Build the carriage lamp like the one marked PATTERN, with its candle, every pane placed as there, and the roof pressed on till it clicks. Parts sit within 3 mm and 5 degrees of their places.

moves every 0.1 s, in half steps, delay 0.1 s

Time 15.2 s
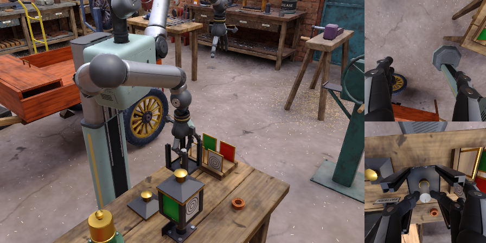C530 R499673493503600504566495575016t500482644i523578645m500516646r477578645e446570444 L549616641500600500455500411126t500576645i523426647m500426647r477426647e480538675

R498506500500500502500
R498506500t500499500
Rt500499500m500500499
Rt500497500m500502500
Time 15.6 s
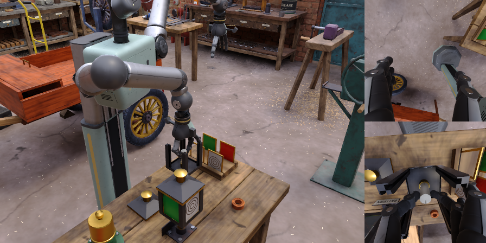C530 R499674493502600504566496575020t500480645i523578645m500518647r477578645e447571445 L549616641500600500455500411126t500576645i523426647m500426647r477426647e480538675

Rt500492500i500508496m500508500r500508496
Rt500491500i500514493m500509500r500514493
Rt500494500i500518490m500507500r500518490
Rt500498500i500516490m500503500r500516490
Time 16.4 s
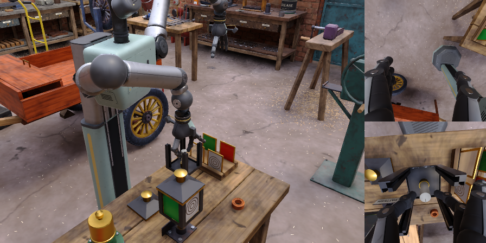C530 R499672493502600504566496575036t500472645i523598633m500526646r477598633e446570445 L549616641500600500455500411126t500576645i523426647m500426647r477426647e480538675

R498428502e475466506
R498432502i500504496r500504496e477468506
R498450500e483476505
R498468500e489484504
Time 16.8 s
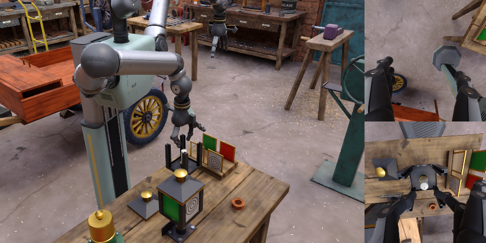C530 R499658493502600504566495575036t500472645i523599633m500526646r477599633e441563446 L549616641500600500455500411126t500576645i523426647m500426647r477426647e480538675

R498482500
hold
Ri500504496r500504496
hold
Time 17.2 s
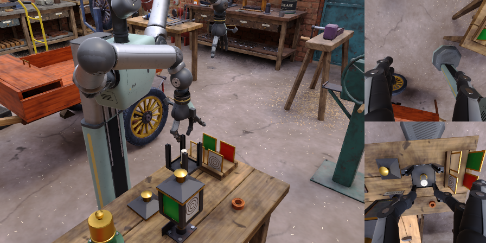C530 R499654493502600504566496575036t500472645i523598633m500526646r477598633e439560447 L549616641500600500455500411126t500576645i523426647m500426647r477426647e480538675

hold
Rt500498501i500503497m500502501r500503497
Rt500486504i500497502m500514503r500497502
Rt500473505i500487509m500531504r500487509
Rt500461501i500484510m500537501r500484510
Rt500464497i500483508m500535497r500483508
Rm500522496
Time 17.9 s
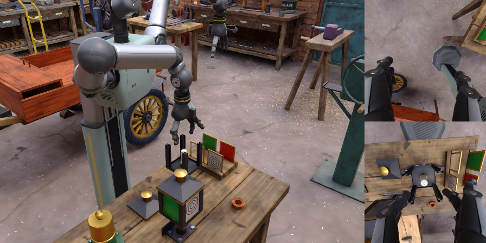C530 R499654493502600504566496575082t500452650i523584643m500552651r477584643e439560447 L549616641500600500455500411126t500576645i523426647m500426647r477426647e480538675

Rt500484496m500512497
Rt500492498
hold
hold
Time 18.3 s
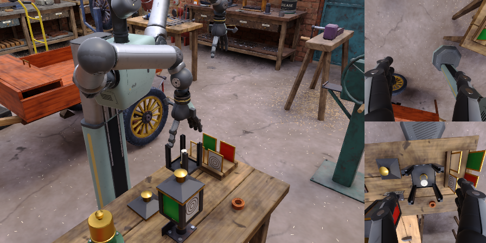C530 R499654493502600504566496575126t500426646i523574647m500573647r477574647e439560447 L549616641500600500455500411126t500576645i523426647m500426647r477426647e480538675

R498482500t500503499i500496500m500497499r500496500
R500466502500500498500t500507500i500492501m500493500r500492501
R511462508t500510500i500490500m500491500r500490500
R520470513502502498500t500510500i500489500m500490500r500489500
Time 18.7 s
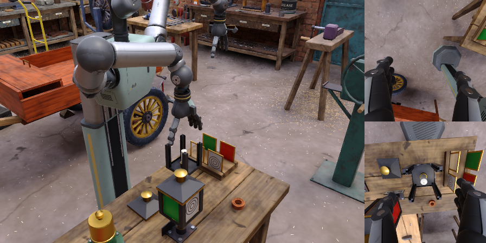C530 R499650493503600504566495575124t500428645i523570647m500570647r477570647e438559448 L549616641500600500455500411126t500576645i523426647m500426647r477426647e480538675

R530480517t500509500i500489500m500489500r500489500
R538488518t500507500i500489500m500489500r500489500
R540496518t500506500i500489500m500489500r500489500
R537500520500500498500t500506499i500489500m500489500r500489500
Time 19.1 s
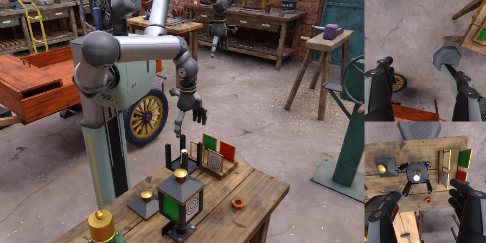C530 R506645497503600505567494574101t500439646i523557647m500557647r477557647e443557451 L549616641500600500455500411126t500576645i523426647m500426647r477426647e480538675

R535502520t500507499i500489500m500489500r500489500e533494521
R536506518t500508499i500489500m500489500r500489500
R536510518502502498500t500509500i500489500m500488500r500489500
R536514518t500509500i500488500m500488500r500488500
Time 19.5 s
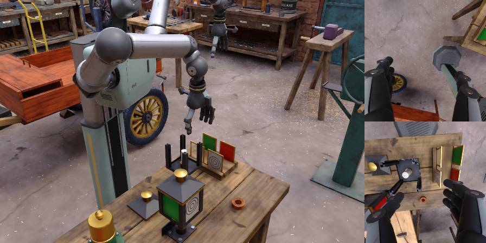C530 R514646501504600505567494574081t500446645i523544647m500545647r477544647e451556456 L549616641500600500455500411126t500576645i523426647m500426647r477426647e480538675

R534518516t500510500i500488500m500488500r500488500
R532522515500500498500t500510500i500488500m500488500r500488500
R530524517t500510500i500488500m500488500r500488500
R528524515t500510500i500488500m500488500r500488500
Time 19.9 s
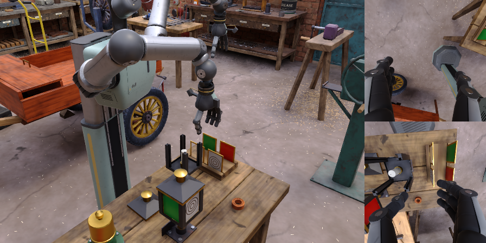C530 R523651505504600506568493573058t500455645i523531647m500531647r477531647e459558460 L549616641500600500455500411126t500576645i523426647m500426647r477426647e480538675

R526528512500500498500t500511500i500493500m500493500r500493500
R522534512t500512500i500494500m500494500r500494500
R517538509502502498500t500512500i500495500m500495500r500495500
R513538506t500513500e519518505
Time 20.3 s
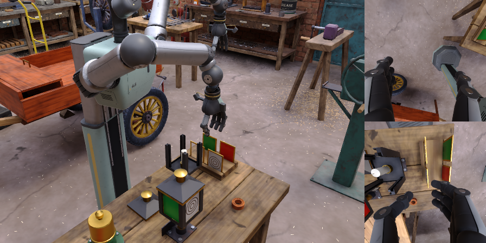C530 R529657508505600506568492573036t500467645i523521647m500521647r477521647e466562463 L549616641500600500455500411126t500576645i523426647m500426647r477426647e480538676

R509540506501500496500t500504499i500498499m500498499r500498499
R509540506t500504499i500497499m500497499r500497499
R506542503t500502500i500500499m500500499r500500499
R504542501t500505500m500501500
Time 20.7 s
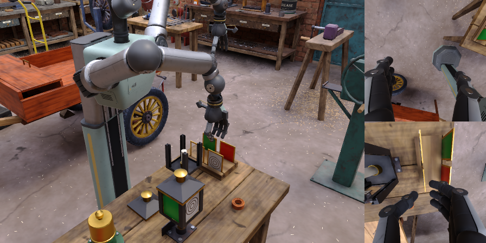C530 R532666510506600507568491573023t500476645i523517646m500517646r477517646e470567464 L549616641500600500455500411126t500576645i523426647m500426647r477426647e480538676

R502544500502502498500i500501500r500501500
R500542500t500502499i500499500m500499500r500499500
R498534500t500506498i500497500m500496500r500497500
R498524500t500501500i500500501m500500501r500500501
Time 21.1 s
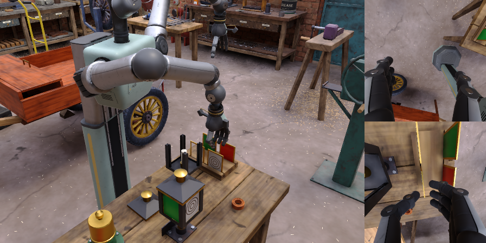C530 R533676510507599508568490572020t500480645i523517646m500517646r477517646e473573463 L549616641500600500455500411126t500576645i523426647m500426647r477426647e480538676

R498512500t500502500i500501500m500501500r500501500
R496506499t500500501i500502500m500502500r500502500
R496502499t500500501i500501500r500501500
hold
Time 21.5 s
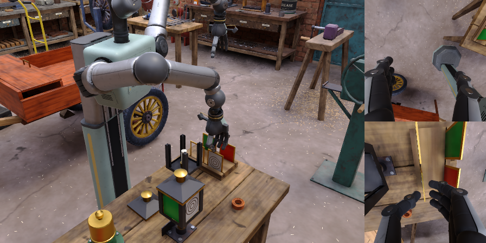C530 R533680510507599508568490572017t500482644i523516646m500516646r477516646e474575463 L549616641500600500455500411126t500576645i523426647m500426647r477426647e480538676

hold
R496512499
R494526501e508510503
R494534501498498498500
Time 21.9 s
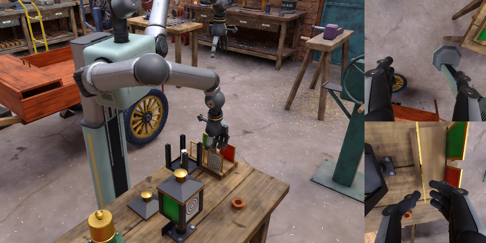C530 R533682510507599508568490572018t500481645i523517646m500517646r477517646e474576463 L549616641500600500455500411126t500576645i523426647m500426647r477426647e480538676

R496532499t500502500i500499500m500499500r500499500
R498524500500500500500t500505500i500495500m500496500r500495500
R498516500t500505500
Rt500505500i500495500m500496500r500495500
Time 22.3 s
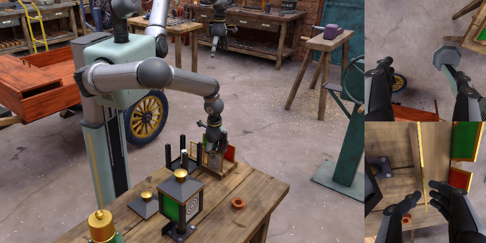C530 R533688511507599507568490573014t500484645i523515647m500515646r477515647e476579463 L549616641500600500455500411126t500576645i523426647m500426647r477426647e480538676

Rt500505500i500495500m500496500r500495500
Rt500505500i500495500m500496500r500495500
Rt500505500i500495500m500496500r500495500
Rt500505500i500495500m500495500r500495500
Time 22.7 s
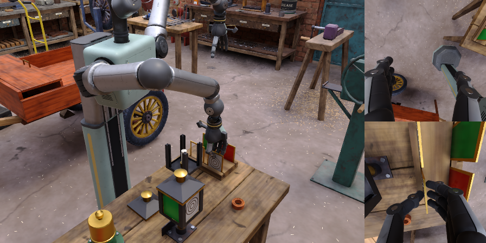C530 R533689511507599507568490573004t500489645i523509647m500511646r477509647e476580463 L549616641500600500455500411126t500576645i523426647m500426647r477426647e480538676

Rt500501500i500498500m500495500r500498500
R496496497i500500499m500495500r500500499
R496480497t500506497i500497498m500499499r500497498
R498462500500498500500t500512495i500494498m500497498r500494498
